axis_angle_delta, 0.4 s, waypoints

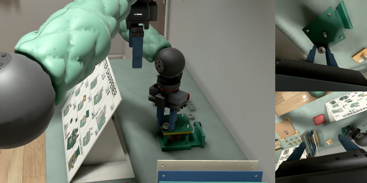R 722 -85 443, 0 0 -100, 0 100 0, 110. L 842 159 97, 0 0 -100, 74 -67 0, 32. Camera 646 -1041 845, 8 88 -46, 100 -7 2

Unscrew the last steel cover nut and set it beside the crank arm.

right position: 0.0 0.0 0.0; rotation: 0.39 -0.88 -0.25 0.1
left position: 0.0 0.0 0.1; rotation: 0.00 0.00 -1.00 51.5
